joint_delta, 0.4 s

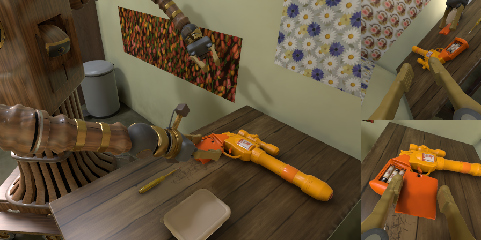R joints 86 56 65 92 110 1 -25, 600 -244 92, 68 54 -50, 62 -78 0, 62. L joints 107 26 37 77 59 -39 20, 616 58 204, 35 -90 -24, -88 -23 -41, 28. Torso joints 115. Camera 570 -762 521, -6 83 -55, 100 6 -1

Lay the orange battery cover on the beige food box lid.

R261601854401707766133490 L501500500501500501501500
